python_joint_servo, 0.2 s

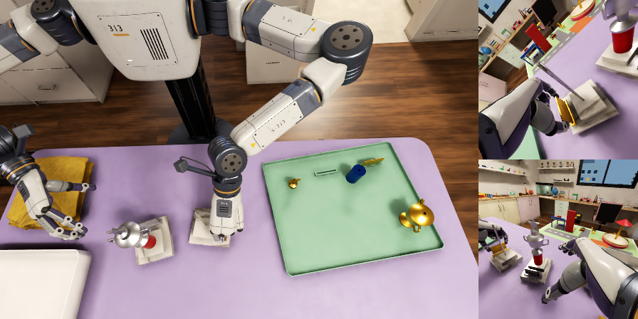R joints 78 61 -81 117 -114 33 -117, 553 -111 161, 5 61 -79, 96 19 21, 96, tips 15 -12 123, 21 106 124, 4 106 125, -13 107 122, -28 104 102. L joints 99 53 -110 110 57 -56 64, 580 211 72, 0 0 -100, -99 11 0, 36, tips 13 -12 124, 15 -81 125, 6 -45 63, -10 -43 56, -22 -41 51. Torso joints 595. Base. Camera 702 288 700, -44 -5 -89, 0 100 -6
right.servo_j([1.365, 1.064, -1.419, 2.040, -1.985, 0.583, -2.050])
right.gripper.move(0.096)
right.move_thumb(0.015, -0.012, 0.123)
right.move_index(0.021, 0.106, 0.124)
right.move_middle(0.004, 0.106, 0.125)
right.move_ring(-0.013, 0.107, 0.122)
right.move_little(-0.028, 0.104, 0.102)
left.servo_j([1.726, 0.924, -1.915, 1.921, 0.997, -0.971, 1.120])
left.gripper.move(0.036)
left.move_thumb(0.013, -0.012, 0.124)
left.move_index(0.015, -0.081, 0.125)
left.move_middle(0.006, -0.045, 0.063)
left.move_ring(-0.010, -0.043, 0.056)
left.move_little(-0.022, -0.041, 0.051)
torso.move(0.595)
base.move(0.000, 0.000, 0.000)

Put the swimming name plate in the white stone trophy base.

left.servo_j([1.721, 0.928, -1.916, 1.927, 0.977, -0.963, 1.122])
left.gripper.move(0.020)
left.move_thumb(0.015, -0.036, 0.121)
left.move_index(0.017, -0.059, 0.122)
left.move_middle(0.006, -0.044, 0.063)
left.move_little(-0.021, -0.041, 0.052)
